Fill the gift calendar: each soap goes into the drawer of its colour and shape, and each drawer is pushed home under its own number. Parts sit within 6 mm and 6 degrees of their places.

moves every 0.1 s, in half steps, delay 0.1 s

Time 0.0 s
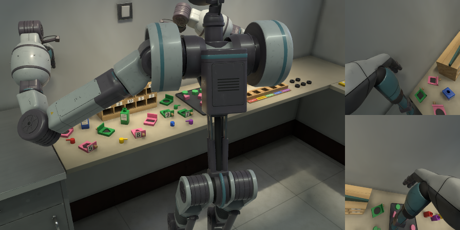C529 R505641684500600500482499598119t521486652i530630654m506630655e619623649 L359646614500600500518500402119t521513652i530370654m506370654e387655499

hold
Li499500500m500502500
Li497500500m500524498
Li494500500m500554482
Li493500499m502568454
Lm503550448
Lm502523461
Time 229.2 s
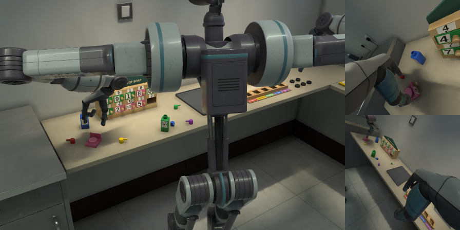C529 R652641632500600500415500552045t521513653i521602655m509554593e710575516 L413699584495597478598500478044t521486653i521398655m508446593e369602512

L500546500
L500522500
L500508498
hold
hold
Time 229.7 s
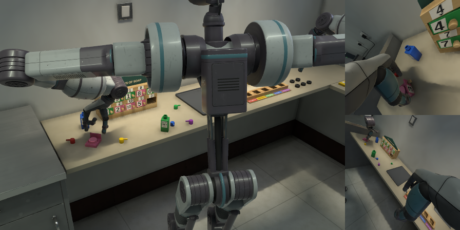C529 R652641632500600500415500552045t521513653i521602655m509554593e710575516 L413708584495598478598500478044t521486653i521398655m508446593e370606516

hold
L500510500
L500524500500498502500
L502538498
L500542500t500499500i500501500
L500536500500498500500t500495500i500505500e501508523
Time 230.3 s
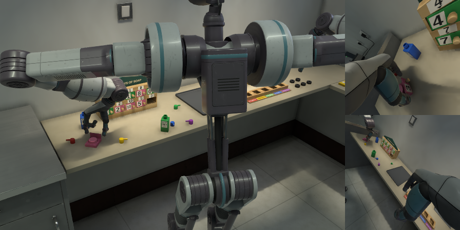C529 R652641632500600500415500552045t521513653i521602655m509554593e710575516 L413712584495597478598500479044t521486653i521398655m508446593e370608518

L500524500t500492500i500508500
L500510500500500500500t500489500i501511500
Lt500489500i501510500
Lt500495499i501506499m500500499
Lt501486497i502516497m501500496
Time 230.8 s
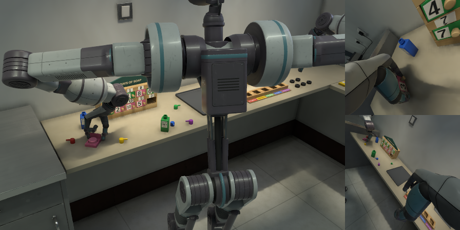C529 R652641632500600500415500552045t521513653i521602655m509554593e710575516 L413718584495597478598500480032t522478654i522406655m508446593e370609522

Lt502476494i503526494
Lt502473494i503526494m500500496
Lt502471494i504528494m500500496
Lm500500496
Lm500500496
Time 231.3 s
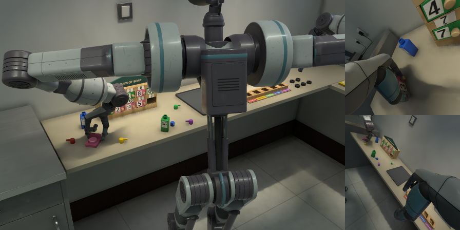C529 R652641632500600500415500552045t521513653i521602655m509554593e710575516 L413718584495597478598500480030t521477653i522407654m509446588e370609522

Lm500500496
L500498500
L502484500t503472494i504528493m500500496
L505466505
L514454521500506500500
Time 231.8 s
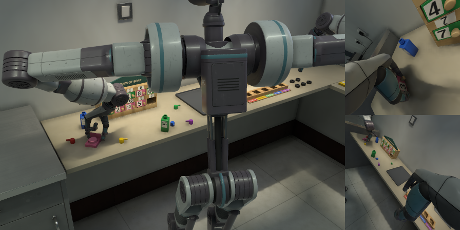C529 R652641632500600500415500552045t521513653i521602655m509554593e710575516 L413717584495597478598500479030t521477653i522407655m509446582e370609521

L525450540500514500500m500499498
L537460557500528500500
L548474567500542500500
L556486577500558500500
L561492580500568500500e506506548
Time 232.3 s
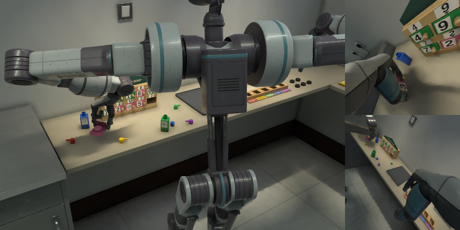C529 R652641632500600500415500552045t521513653i521602655m509554593e710575516 L421706595491597479592500461031t522477653i522407655m509445579e370609527

L566496579500572500500e507502546
L569496573500572498500e505500536
L573498564500572498500e505500527
L574500556503574496500e505500517
L576500546503574496500e503498513
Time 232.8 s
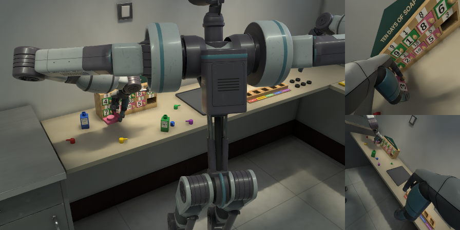C529 R652641632500600500415500552045t521513653i521602655m509554593e710575516 L437705615479597487552500414031t522477653i522407655m509445579e372610538

L578502536501572496500e502496513
L579500531501572496500e503494513
L582500527500574498500e503494515
L580502527500574498500e504492521
L579500531501572496500e506488530
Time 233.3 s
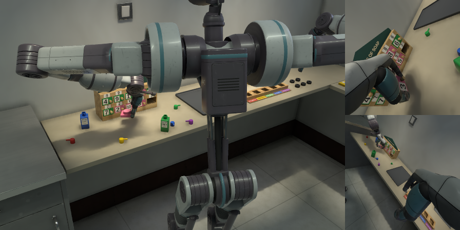C529 R652641632500600500415500552045t521513653i521602655m509554593e710575516 L458705625476597502488499401031t522477653i522407655m509445579e373609544

L576500536501572496500e508484540
L573500542501572496500e515476556
L572504547499570496500
L570502557498566498500
L561506560498546498500
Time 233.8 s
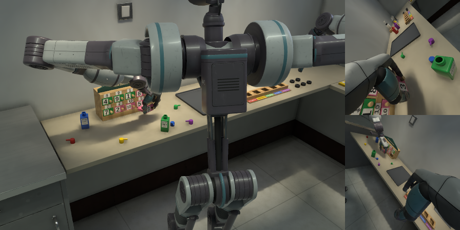C529 R652641632500600500415500552045t521513653i521602655m509554593e710575516 L478705636483597516431500428031t522477653i522407655m509445579e377604558

L547510559498526498500
L521516545498512498500e528488555
L502514531e515492528
L493510513e503498507
Le500502500
